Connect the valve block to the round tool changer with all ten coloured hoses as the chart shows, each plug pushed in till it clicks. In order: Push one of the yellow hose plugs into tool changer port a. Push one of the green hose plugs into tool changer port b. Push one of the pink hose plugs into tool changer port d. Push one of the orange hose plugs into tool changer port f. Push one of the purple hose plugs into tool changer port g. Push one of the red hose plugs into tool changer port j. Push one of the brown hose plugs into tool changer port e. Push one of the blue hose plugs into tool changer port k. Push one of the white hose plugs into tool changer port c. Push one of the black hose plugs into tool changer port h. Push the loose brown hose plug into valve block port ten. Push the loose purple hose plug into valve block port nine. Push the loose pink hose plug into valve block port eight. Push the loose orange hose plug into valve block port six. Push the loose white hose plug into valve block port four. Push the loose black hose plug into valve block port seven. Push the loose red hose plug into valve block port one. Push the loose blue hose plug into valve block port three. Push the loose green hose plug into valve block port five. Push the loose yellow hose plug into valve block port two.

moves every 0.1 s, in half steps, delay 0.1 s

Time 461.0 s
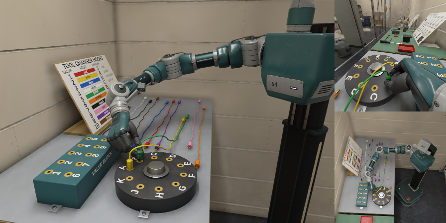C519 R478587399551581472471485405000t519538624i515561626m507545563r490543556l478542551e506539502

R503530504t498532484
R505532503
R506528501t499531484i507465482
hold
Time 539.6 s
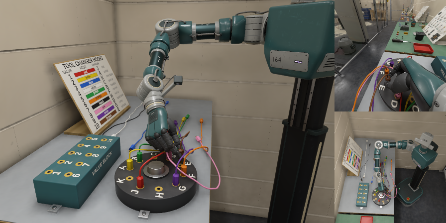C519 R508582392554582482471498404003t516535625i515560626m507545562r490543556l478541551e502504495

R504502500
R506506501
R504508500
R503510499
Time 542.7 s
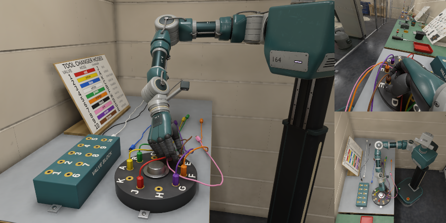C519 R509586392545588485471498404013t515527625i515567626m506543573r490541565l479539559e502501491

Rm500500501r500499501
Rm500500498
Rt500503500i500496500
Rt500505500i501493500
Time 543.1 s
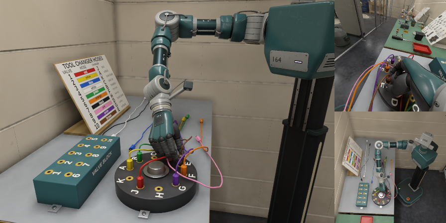C519 R509586392542589486471498404012t515528624i515566626m506544575r490540566l479539559e501497489

Rt500505500i501493500
Rt500505500i501493500
Rt500505500i500496500
Rt501513496i502485495m500500499r500500499l500500499
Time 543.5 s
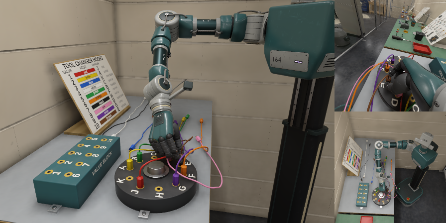C519 R509586392542589486471498404004t515532625i516559627m506544574r490540566l479539559e501497489

Rt503527489i505472487m500500497r500500497l500500498
Rt505537482i508462479l501500497
Rm500500497r500500497
Rm500500497r500500497l501500498
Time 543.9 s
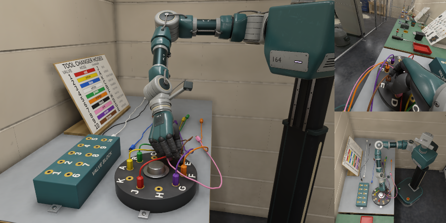C519 R509586392542589486471498404001t515534624i516557626m506544572r490540563l479539557e501497489

Rm500500497l500500498
R504502502m500500497r500500497l500500498
R504508502
R504514505m500500497r500501497l500501498
R504520505
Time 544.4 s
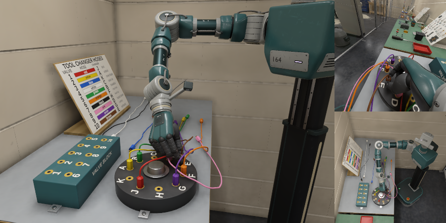C519 R509586392542589485471498404001t515534624i516557626m506544568r491540559l479539554e501497490

R504524505m500500497l500501498
R505526507m500500497r499501498
R505528507
R506526506m500501498r499501499l500501499
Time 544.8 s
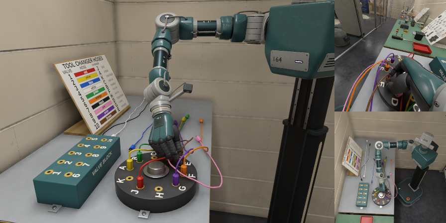C519 R508588392542589485471497404001t516535624i516558626m506544565r490541557l479541552e501499490

R508524507
hold
hold
R505512503t502532485i506467482r500501500
R504502500500498500500t500517493i503482492m500498503r500499504l500499501
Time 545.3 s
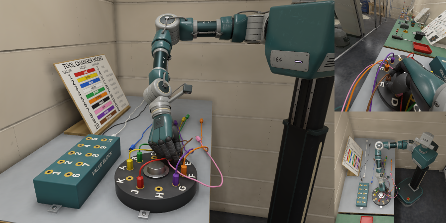C519 R508588392542589485471497404002t517535624i516558626m506545564r490542556l478542551e501500490

R504500500t499500499i500500498m500497506r500498508l501498506
R502496501t498500500i499502499m500499505r500498508l501498505
R493476505t499495500i499507499m500500504r500499506l500499503
R484454509499500502500t499490500i499512500m500500504r500500504l500500502
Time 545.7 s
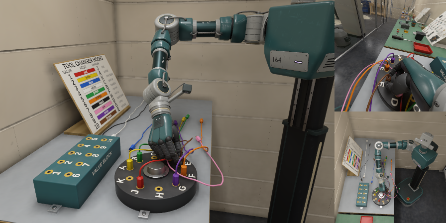C519 R508588392543589485472497404004t516533624i516560625m506543569r490540563l479539556e501500490

R475440516502496505500t499490500i499512500m500500505r500500504
R471436520503488511500t500495500i500505500m500501505
R473446520505480516500m500500502r500501500l500500502
R478458520506476522500i500498500e505472512
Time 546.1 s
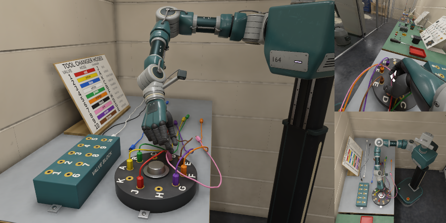C519 R502576396539591487476497403019t515523624i515572625m506544575r490540568l478539558e502492494

R481466519506474526500m500500499r500500499e505478512
R480472521504472527500l501500501e505482512
R480476523503472524500e504488514
R479478525503472524500
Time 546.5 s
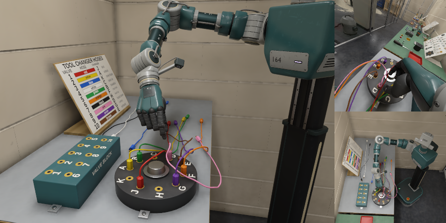C519 R496568402521598498498498400018t515524624i515570625m506544575r490540567l479539560e504485498

R480482528502474526500
R480486528499474527500
R481488531497472526500
R481492531496472525500
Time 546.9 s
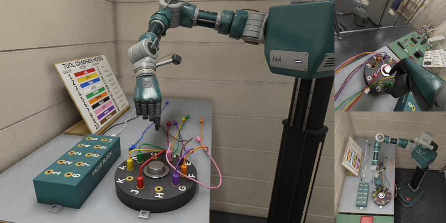C519 R491565407504600501515500401018t515524624i515570625m506544575r490540567l479539560e505483501

R481496531496474525500
R480500532496474525500
R480502532493472526500
R482504533491472525500
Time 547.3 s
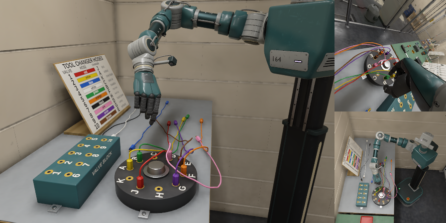C519 R485564414485599496535502406018t515524624i515570625m506544575r490540567l479539560e507485509

R483508532489474524500
R483512532490474522500
R483514532488474523500
R483514532486472522500
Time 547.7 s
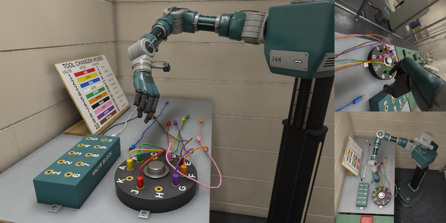C519 R479566422468593483555504417018t515524624i515570625m506544575r490540567l479539560e510492520

R483518532486472522500
R484522530484474521500
R485524528484474521500
R486526526482474520500
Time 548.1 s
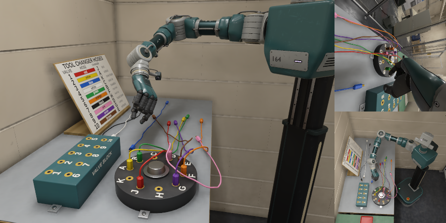C519 R475569428460586467569505427018t515524624i515570625m506544575r490540567l479539560e513498526

R487528525482472517500
R487530525482472517500
R489532521479472518500
R492536519479474518500
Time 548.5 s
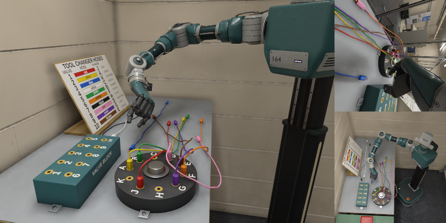C519 R471575433457574448581506442018t515524624i515570625m506544575r490540567l479539560e516506530

R491540516478474515500
R493540512480476512500
R496540507486482508500
R500536504493490505500
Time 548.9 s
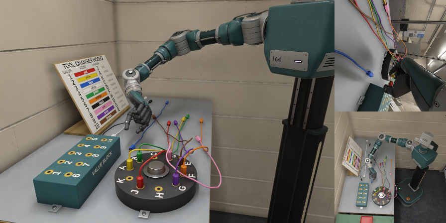C519 R469583436462560430590507458018t515524624i515570625m506544575r490540567l479539560e517515529

R502522501
R502506501499500502500
hold
hold
